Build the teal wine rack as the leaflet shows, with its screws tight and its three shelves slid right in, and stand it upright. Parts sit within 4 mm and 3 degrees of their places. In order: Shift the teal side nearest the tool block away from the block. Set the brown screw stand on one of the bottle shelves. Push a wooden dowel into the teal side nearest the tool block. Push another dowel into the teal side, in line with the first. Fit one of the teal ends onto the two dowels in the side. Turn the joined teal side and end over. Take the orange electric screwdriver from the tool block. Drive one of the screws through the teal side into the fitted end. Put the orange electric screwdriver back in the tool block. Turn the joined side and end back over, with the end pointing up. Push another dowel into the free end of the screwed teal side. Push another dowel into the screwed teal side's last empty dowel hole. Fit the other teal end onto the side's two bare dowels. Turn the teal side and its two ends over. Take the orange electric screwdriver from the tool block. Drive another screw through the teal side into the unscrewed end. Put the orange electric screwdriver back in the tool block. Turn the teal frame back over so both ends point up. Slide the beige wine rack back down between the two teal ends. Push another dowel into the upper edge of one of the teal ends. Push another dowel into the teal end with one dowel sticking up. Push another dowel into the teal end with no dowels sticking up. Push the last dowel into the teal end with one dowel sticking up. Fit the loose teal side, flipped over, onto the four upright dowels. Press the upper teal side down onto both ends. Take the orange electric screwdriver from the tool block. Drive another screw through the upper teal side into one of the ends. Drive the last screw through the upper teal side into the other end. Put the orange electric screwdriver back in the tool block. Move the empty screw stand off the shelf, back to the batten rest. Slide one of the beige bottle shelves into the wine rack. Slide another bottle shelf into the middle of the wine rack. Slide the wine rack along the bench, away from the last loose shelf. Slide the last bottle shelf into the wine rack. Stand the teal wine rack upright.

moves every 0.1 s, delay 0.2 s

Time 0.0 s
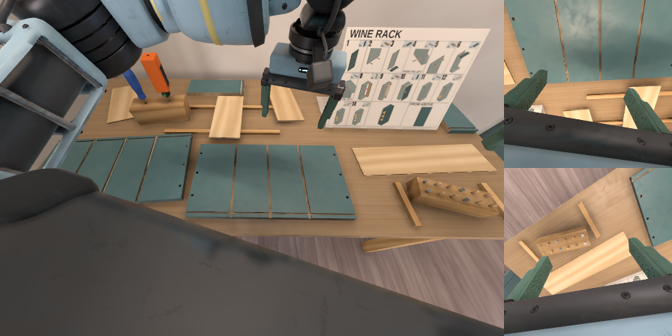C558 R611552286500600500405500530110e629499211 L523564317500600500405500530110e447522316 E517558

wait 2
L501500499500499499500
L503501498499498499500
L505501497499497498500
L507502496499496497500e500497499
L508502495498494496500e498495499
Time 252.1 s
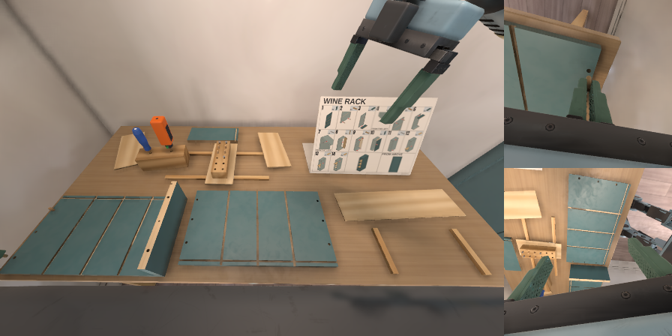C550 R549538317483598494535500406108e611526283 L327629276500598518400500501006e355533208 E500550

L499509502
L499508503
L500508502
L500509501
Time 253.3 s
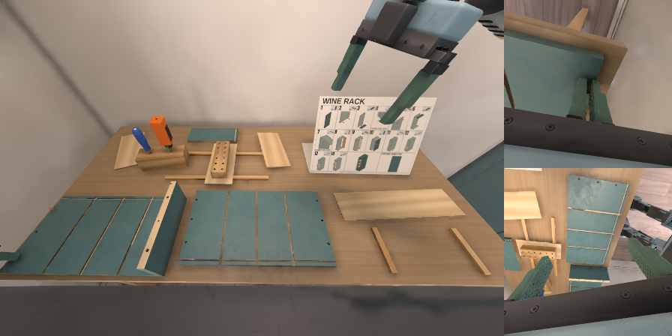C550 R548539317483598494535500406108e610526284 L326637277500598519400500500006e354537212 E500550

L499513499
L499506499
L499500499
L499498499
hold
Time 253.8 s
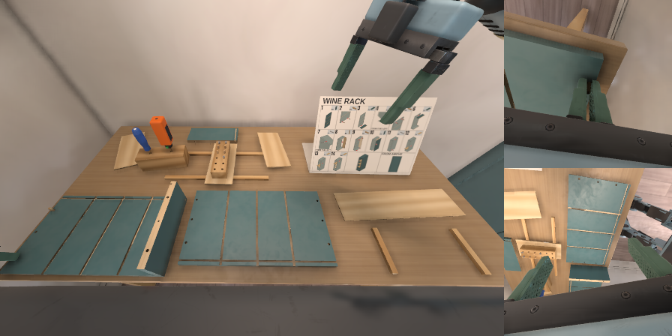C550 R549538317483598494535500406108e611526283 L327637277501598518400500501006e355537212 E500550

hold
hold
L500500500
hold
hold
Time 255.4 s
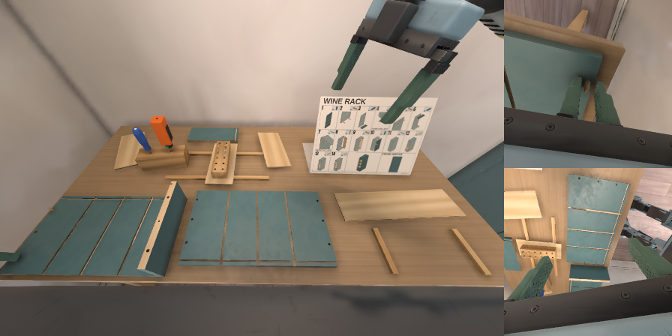C550 R549538317483598494535500406108e611526283 L327636277501598518400500501020e355536211 E500550

L500482500
L500483500
L500488500
L500494500
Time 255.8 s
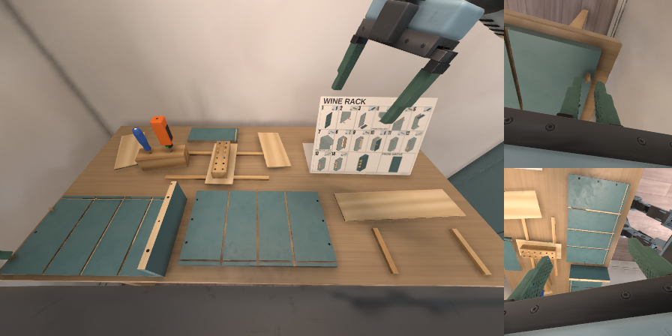C550 R549538317483598494535500406108e611526283 L327629277500598518400500501020e355533209 E500550

hold
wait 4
L501501501
hold
hold
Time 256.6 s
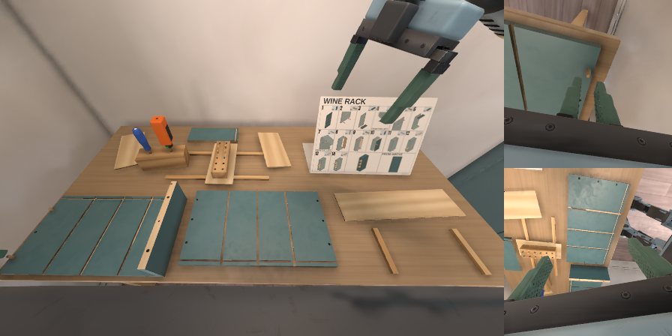C550 R549538317483598494535500406108e611526283 L327628277500598518400500501020e356533208 E500550

hold
L500492500
L500483500
L499469500
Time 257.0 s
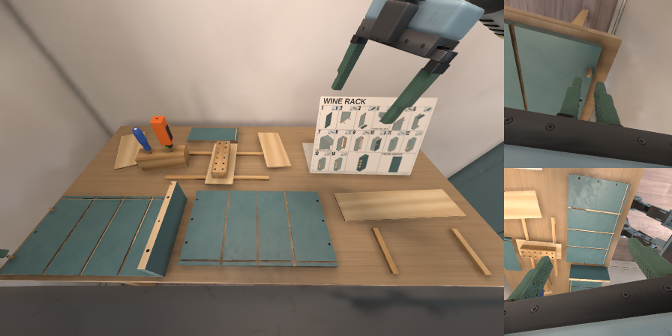C550 R549538317483598494535500406108e611526283 L327627277501598518400500501020e356532208 E500550

L500458499
L500450499
L501449500
L506451500
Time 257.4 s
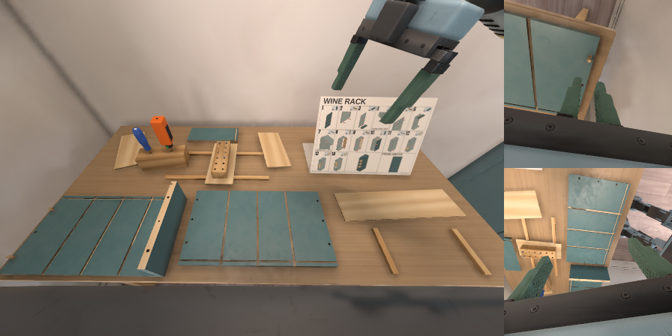C550 R549538317483598494535500406108e611526283 L327610277500598518400500501020e357526203 E500550

L513456500e505491487
L526464501e506490486
L538472501
L545477500
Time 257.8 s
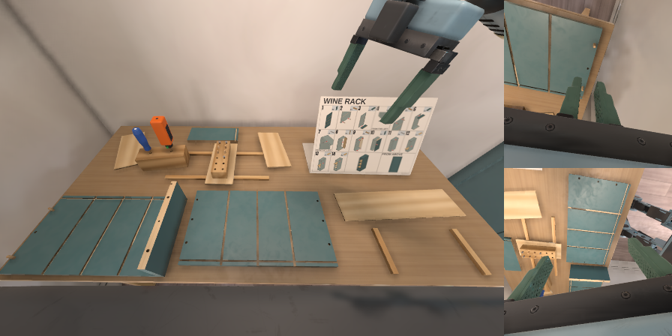C550 R549538317484598494535500406108e611526283 L333591277500598518400500501020e360521197 E500550

L548479501
L548479501
L548479501
L549479501
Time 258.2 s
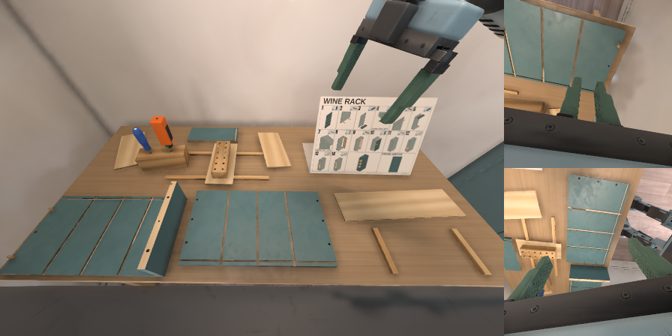C550 R549538317483598494535500406108e611526283 L353582277500598518400500501020e363515192 E500550

L549479501
L549479501
L549479501
L549479502e496502511
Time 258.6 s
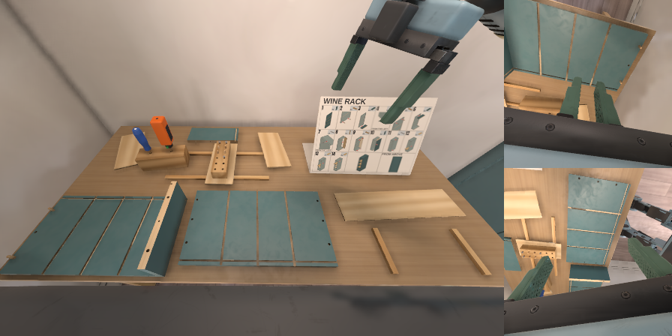C550 R549538317484598494535500406108e611526283 L374572277499598518400499501020e365511191 E500550

L549479502
L549480501
L549479501
L549479501e499487528
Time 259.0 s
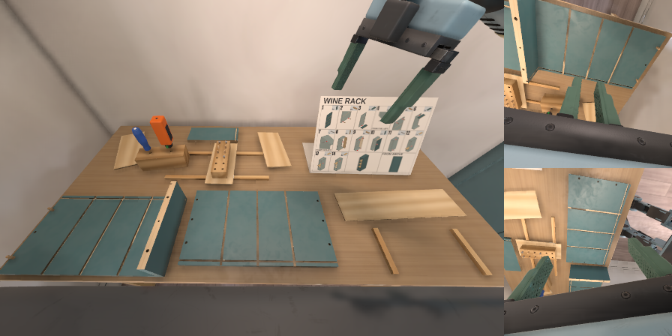C550 R549538316484598494535500406108e611526283 L395563277499598518400499501020e363511197 E500550

L548479502e508472525
L548479502e517461521
L549479502e525456519
L549479502e529456516
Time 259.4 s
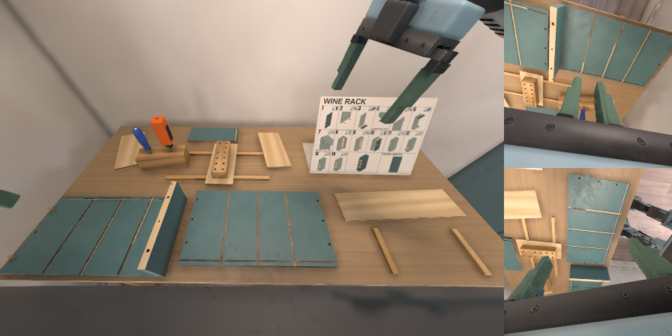C550 R549538317484598494535500406108e611526283 L415554277499598517400499500020e367500208 E500550

L546481502
L535485502e521476513
L523490501e511488510
L511495501e504495505
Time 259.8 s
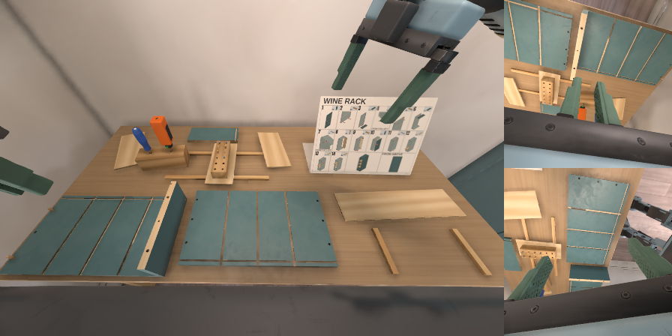C550 R549538317483598494535500406108e611526283 L433546278499599517400499500020e379484214 E500550

L504498501e501499501
Le499501500
hold
hold
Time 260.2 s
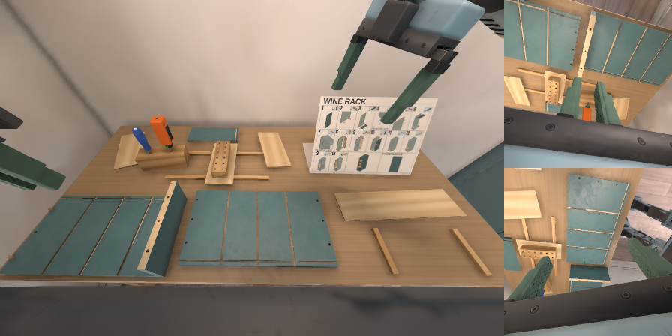C550 R549538317484598494535500406108e611526283 L436545278500599517400500500020e380483216 E500550

hold
B500501502
B502504507
B505509515
B507514524
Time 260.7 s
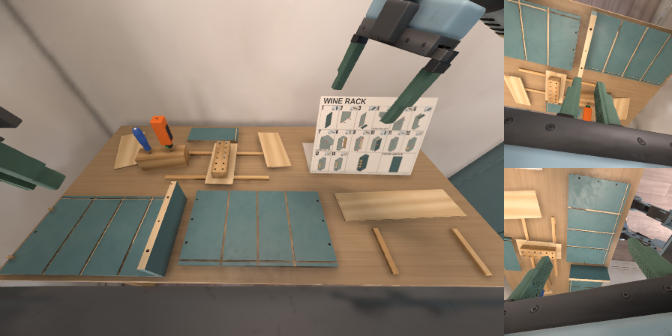C550 R548538317483598494535500406108e610526284 L436545278500598517400500500020e379483215 E500550

B509518533
B511523541
B513527547
B514530553
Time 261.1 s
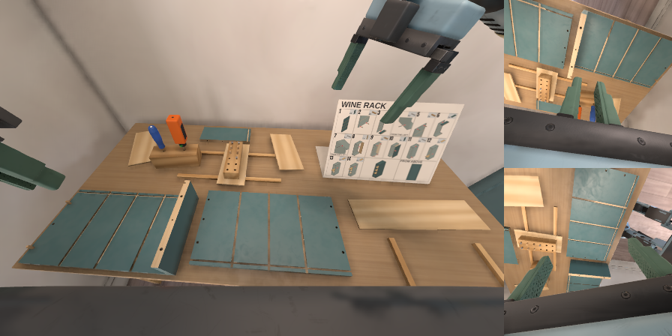C550 R548538317483598494535500406108e608526286 L436545278500598517400500500020e378483214 E500550

B515533558
L499500500 B516536563
B517537566
B518538568
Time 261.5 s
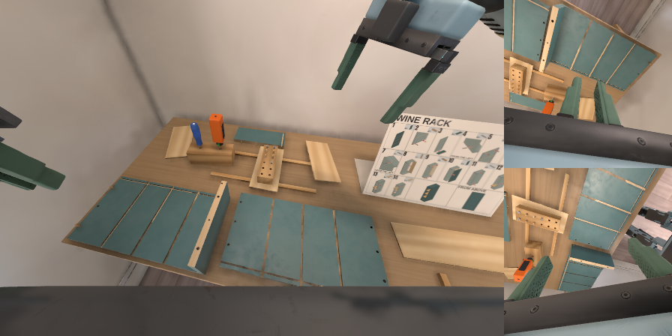C550 R548538317483598494535500406108e607526287 L436545278500598517400500500020e377483213 E500550

B518539568
B517539567
B517538566
B516536564
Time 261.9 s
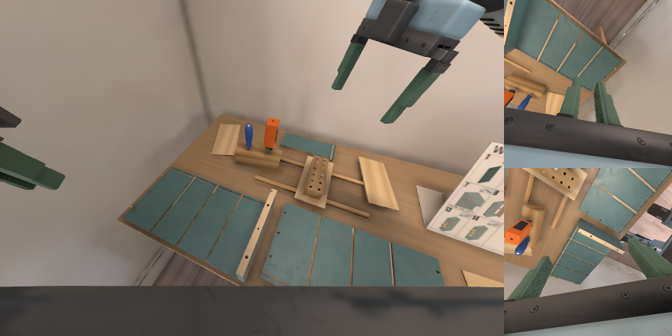C550 R549538317483598494535500406108e607526287 L436545278500598517400500501020e377483213 E500550

B515533560
B514530554
B513527548
B512524542
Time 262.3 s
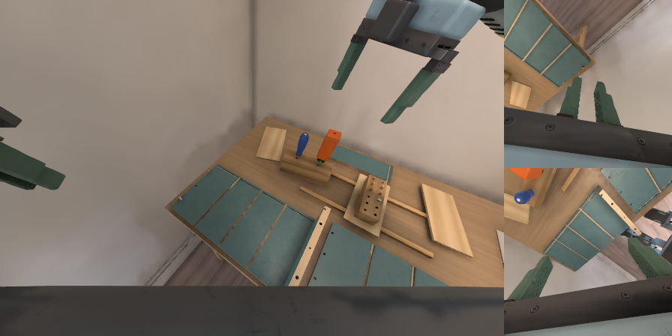C550 R549538317484598494535500406108e608526286 L436545278500598517400500501020e378483214 E500550

B510520535
B507515527
B505510518
B502505509
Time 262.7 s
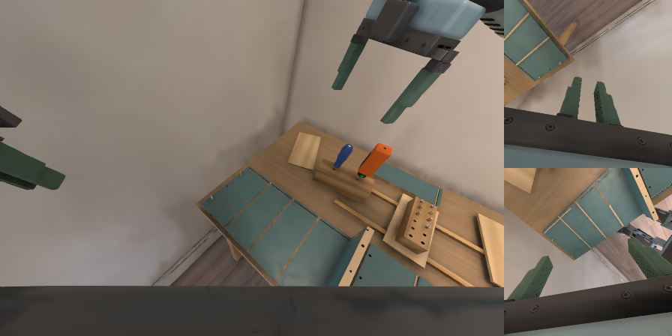C550 R549538316484598494535500406108e610526284 L436545278500599517400500501020e380483215 E500550

hold
hold
hold
hold
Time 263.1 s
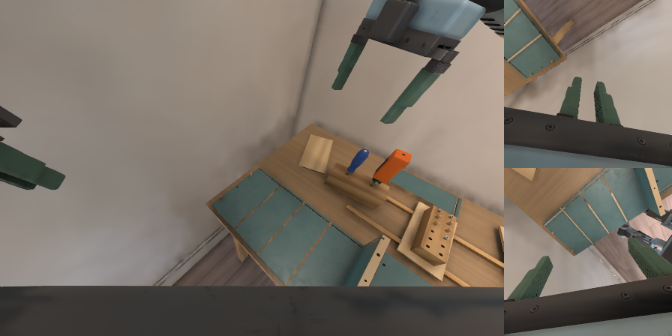C550 R549538317484598494535500406108e611526283 L436545278500598517400500501020e380483216 E500550

hold
hold
hold
R500501500 L500501500
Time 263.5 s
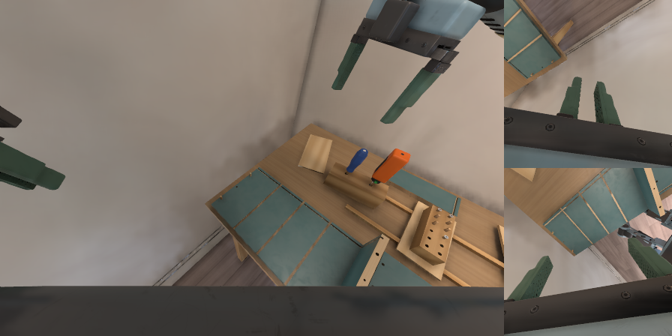C550 R549538317483598494535500406108e611526283 L436545278500598517400500501020e380483216 E500550

R500506501e499508503 L500506501e499506503
R500515501499500500500e500517504 L500513501499500500500e497516506
R500522501e501523505 L500520501e496525506
R500525501e502524504 L500525500e496528505
R500526500e503525503 L500527499e496527505
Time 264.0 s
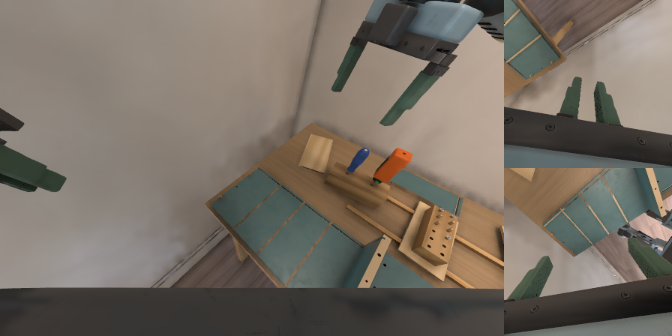C550 R549539315483598493535499406108e611529283 L436545277500599516400500501020e379485216 E500550

R500522499e502522503 L500523499e497524504
R500519499e501520502 L500519500e498522502
R500518500e501519502 L500518500e498522502
R500519500e501520502 L500519500e498522502
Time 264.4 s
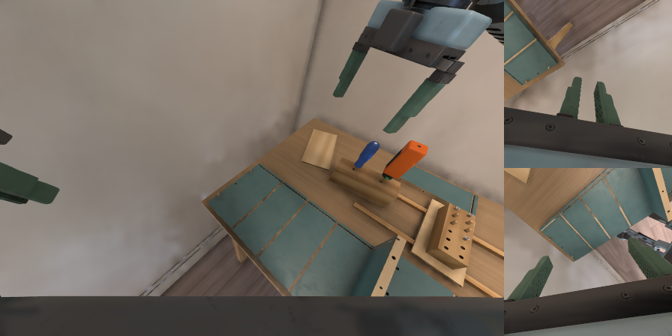C550 R549539312483598493535499406108e612529281 L436546273500599517400500501020e377485214 E500550

R500519500e501520502 L500519500e498522502
R500518500e501520502 L500519500e498522501
R500517499e501519503 L500519499e498522500
R500514499501500500500e500518503 L500515499e498522499
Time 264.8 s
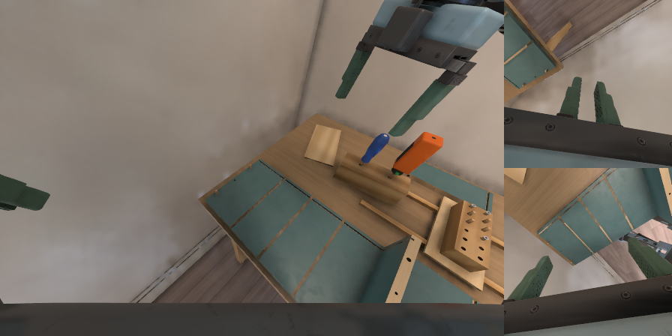C550 R549539309483598493535499406108e613528279 L436545271500599517400500501020e376486212 E500550

R500508499 L500508499501500500500e499514499
hold
R500499500
R500501500
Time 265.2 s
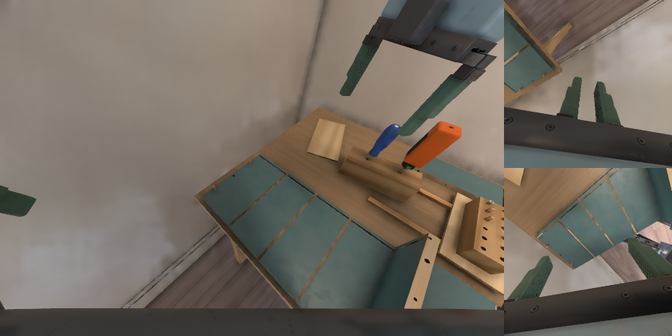C550 R549536307483598494535501406108e613525278 L436543268500598517400500501020e376485210 E500550

hold
hold
R502501501500502500500 L500500500
R505502502499506499500e504496496
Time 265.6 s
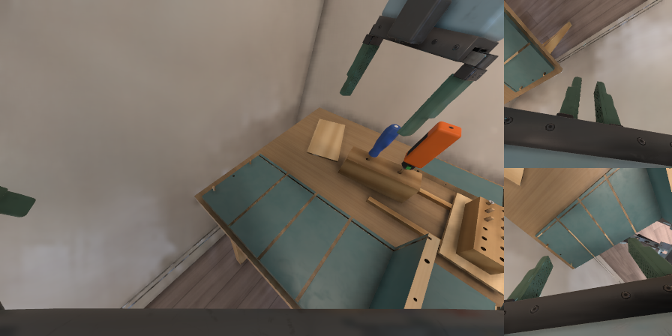C550 R548536307483598494535500406108e613526278 L436543268500598517400500501020e376485210 E500550

R510504504498512499500e510491490
R516505506497519498500e515486484
R520505507497524498500e517485481
R522506508497526498500e515486482
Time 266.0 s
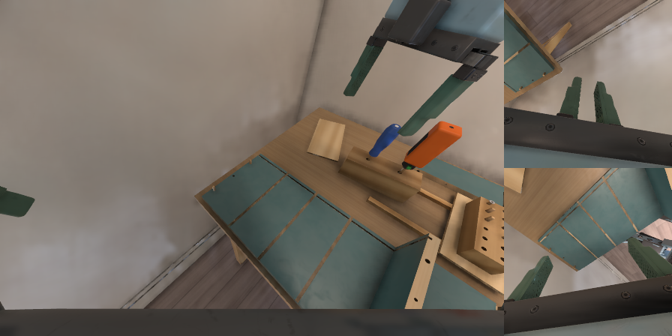C550 R552537308484599494522498403108e616522274 L436543268500598517400500501020e376485210 E500550

R523507508497527498500e513487483
R523507508496527497500e511493486
R523506508496527497500e508499491
R522506509497527497500e508500491
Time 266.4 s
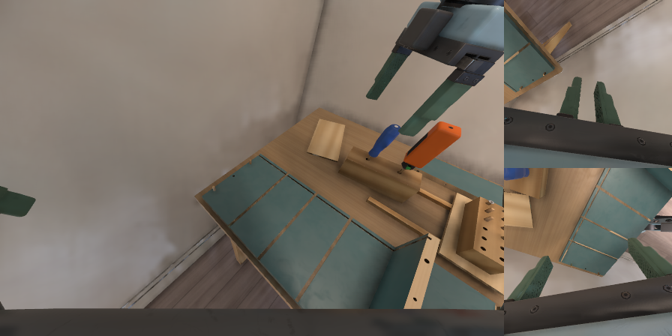C550 R561540311485599496483493402108e622517267 L436543268500598517400500501020e376485210 E500550

R522507508497526498500
R522507508497526498500
R522507508497527498500
R522506508497527497500
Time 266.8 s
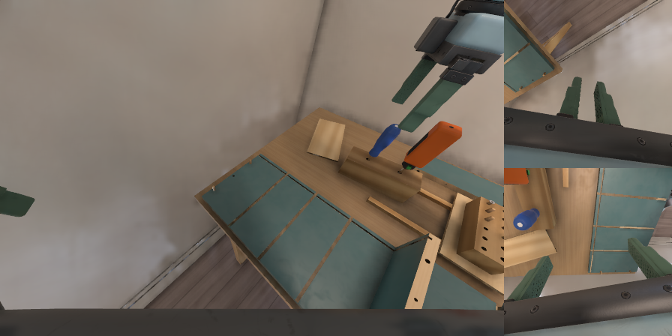C550 R571543315487599496446489417108e625518264 L436543268500598517400500501020e376485210 E500550

R522507508497526497500
R522507508497526498500
R522507508498527498500e506500492
R523507508498527498500
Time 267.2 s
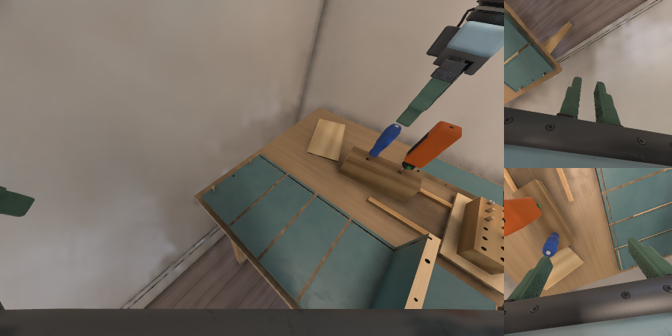C550 R579545318488599496420488441108e627519262 L436543268500598517400500501020e376485210 E500550

R523506508498527498500
R522506508497526498500
R522506508497526498500
R522507508498527497500
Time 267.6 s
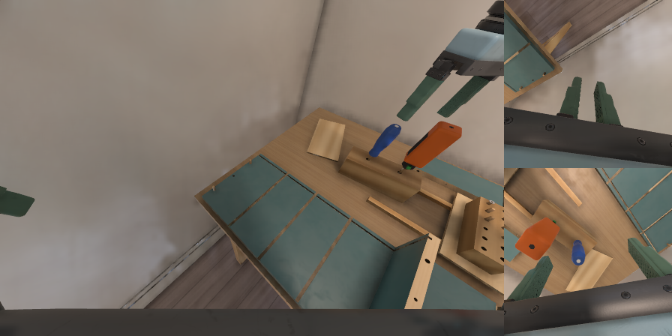C550 R590548322490599497402489483108e629520259 L436543268500598517400500501020e376485210 E500550

R522507508498527497500
R522506508498527498500e502499496
R522506508498527498500
R522506508499526498500
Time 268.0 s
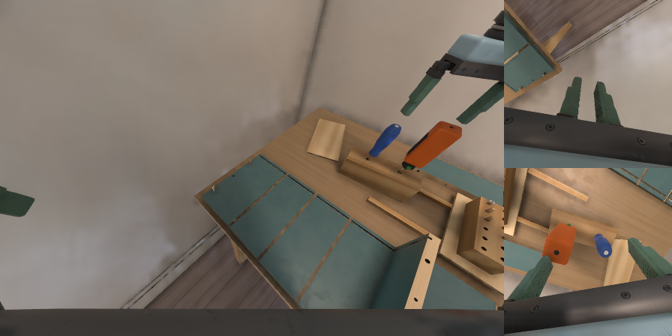C550 R599551325492600497403493523108e630521259 L436543268500598517400500501020e376485210 E500550

R522508508499526498500
R523507508499527498500
R522506508499527498500
R522506508499527498500
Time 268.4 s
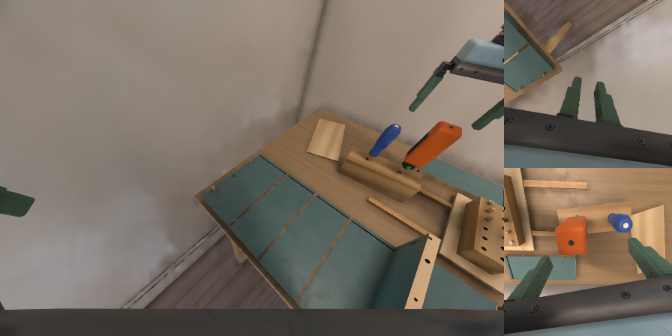C550 R609554329493600498420496559108e631522258 L436543268500598517400500501020e376485210 E500550

R522507508499527498500e499499500
R522507508499526498500e498498502
R522506508499526498500e497499504
R522506508499527498500
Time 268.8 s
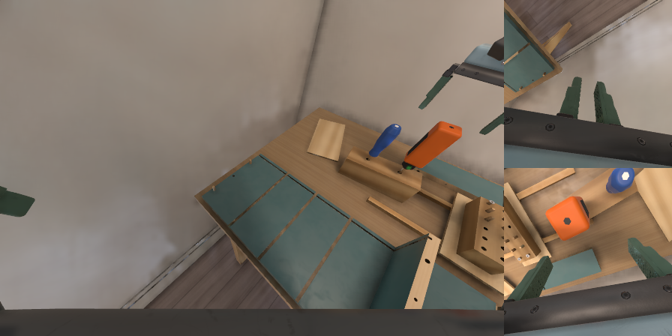C550 R619557332495600498450499587108e630522259 L436543268500598517400500501020e376485210 E500550

R522507508500527499500
R522507508500527499500
R523507508500527498500
R522506508500527498500
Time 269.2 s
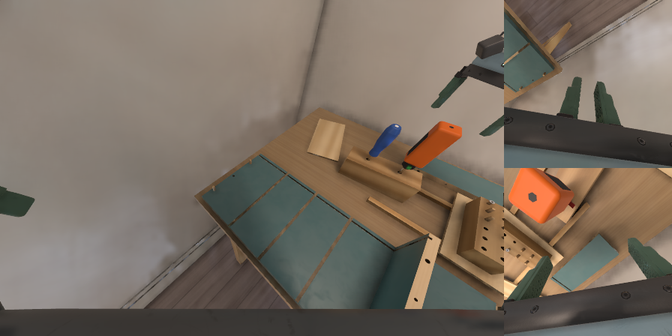C550 R628559335496600499488501599108e629522261 L436543268500598517400500501020e376485210 E500550

R522506508500527498500
R522507508500526498500
R522507508500526498500e490500512
R523507508500527499500e486498514
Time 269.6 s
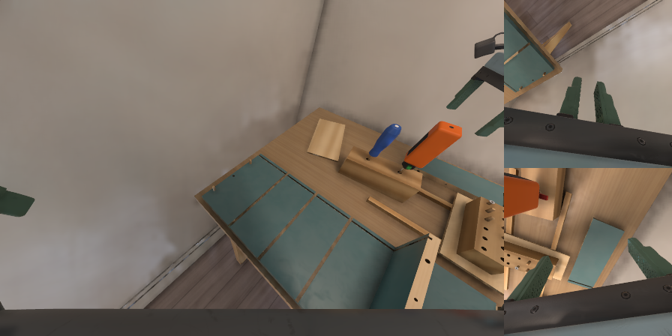C550 R638562339498600499528501596108e626524265 L436543268500598517400500501020e376485210 E500550

R521509508500525499500e485503515
R518514507500522498500e487509513
R513526505500515499500e494514508
R507539502500508499500
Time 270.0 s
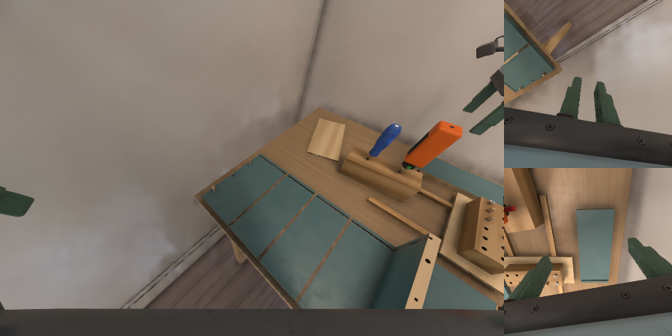C550 R647566342499600500562501578108e620525272 L436543269500598518400500501020e376485210 E500550

R503546501
R501549500500501500500
R501540500
R500527500
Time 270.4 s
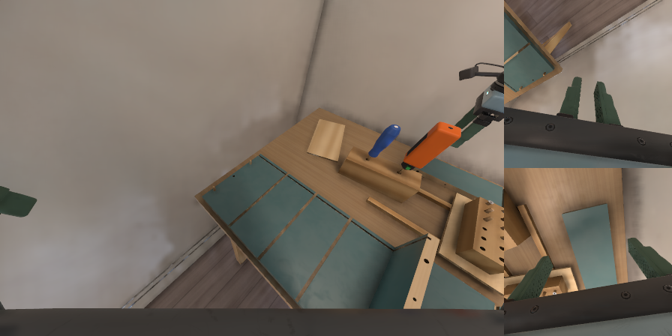C550 R650583343500600499571500571108e622534272 L436543268500598517400500501020e376485210 E500550

R499514500 L500500500
R500506499
hold
hold
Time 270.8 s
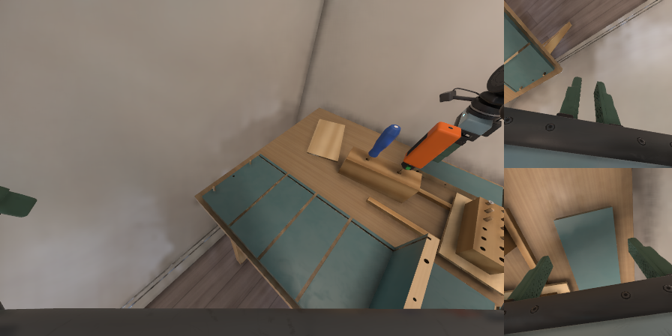C550 R650593343500600499571501571108e623538271 L436543268500598517400500501020e376485210 E500550

hold
R501503500
R502508498
R503516496
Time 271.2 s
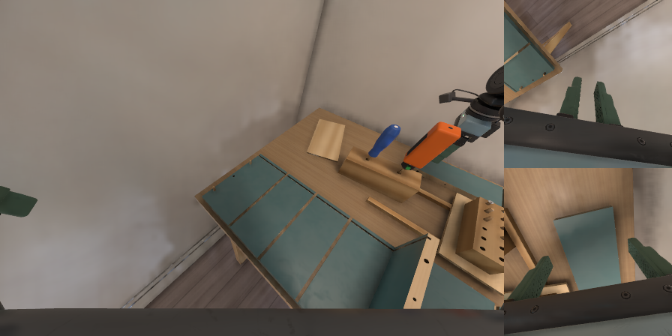C550 R650594343500600499571500571108e623538271 L436543269500598517400500501020e376485210 E500550

R504522494
R503524496
R502523497
R501521499e500507499
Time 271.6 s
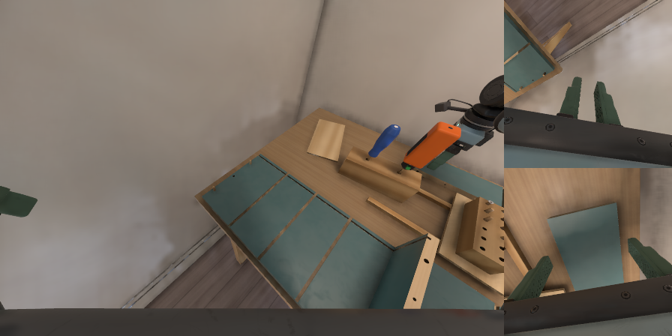C550 R651603341500600499571501571108e625542269 L436543269500598517400500501020e376485210 E500550

R501518499e499504499
R500513500
R500510500
R500508500
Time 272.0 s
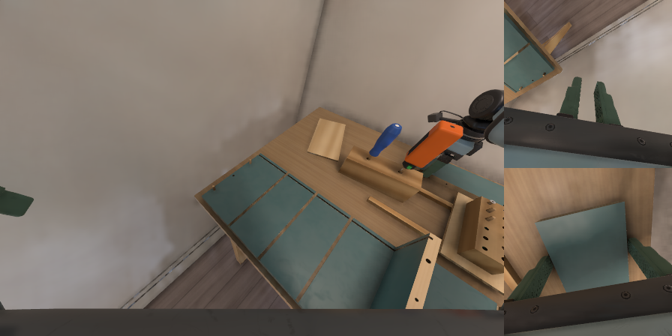C550 R652610341500600500571500571108e624544270 L436543268500598518400500501020e376485210 E500550

R499505500
R500505500
hold
hold
R500505500500500500472
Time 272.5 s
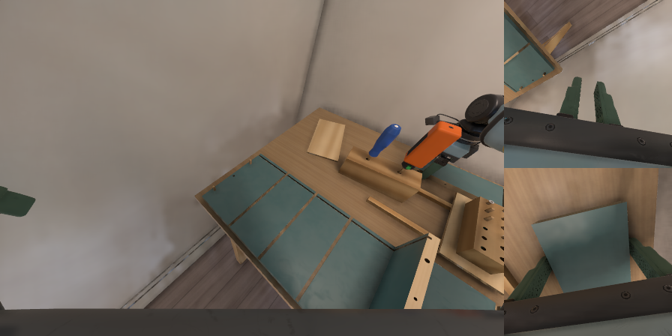C550 R652611341500600500571500570108e624545270 L436543268500598517400500501020e376485210 E500550

hold
hold
hold
hold
hold
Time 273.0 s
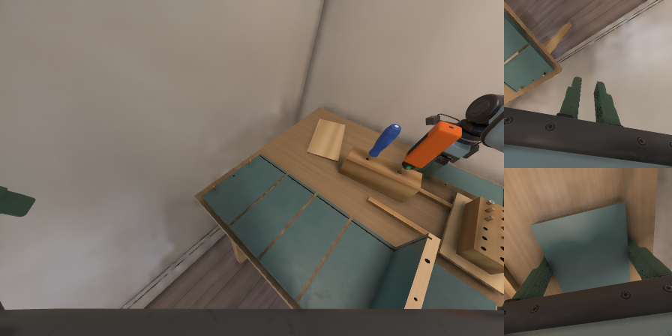C550 R652611341500600500571500570099e624545270 L436543268500598517400500501020e376485210 E500550

R500499500
R500490500
R500474500
R499459500
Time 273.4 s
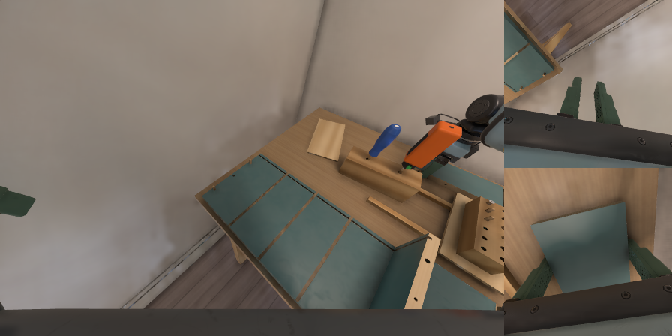C550 R652610341500600500571500570099e625544269 L436543268500598517400500501020e376485210 E500550

R499451500
R500450499
R499454496
R496458491e507479490 Le500500500
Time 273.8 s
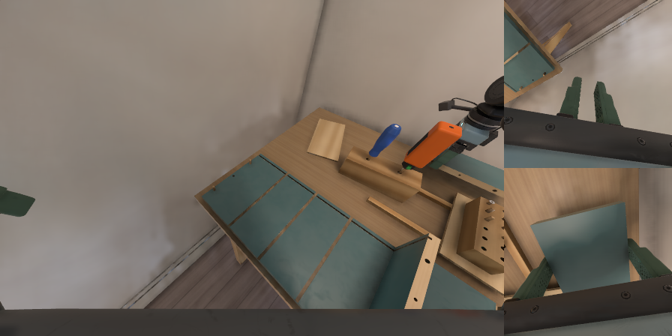C550 R652593341500600501571500570099e626536268 L436543268500598517400500501020e376485210 E500550

R492466481e517483477
R488473472e524490467
R486478465e525494461
R484479462499500500500
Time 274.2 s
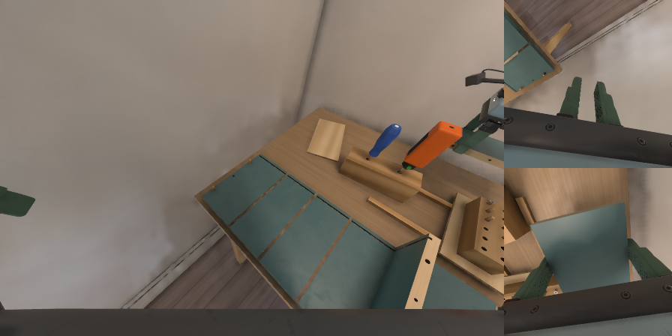C550 R649577335500600500571500570099e633530258 L436543268500598517400500501020e376485210 E500550

R483480460
R483479462
R487485470
R492490481
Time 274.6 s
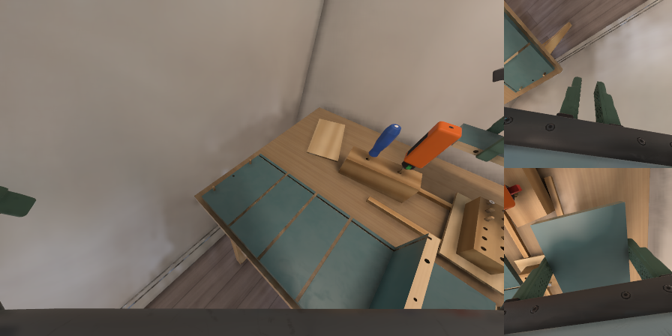C550 R642568319500600501571499570099e641530242 L436543268500598517400500501020e376485210 E500550

R496495491
hold
hold
hold
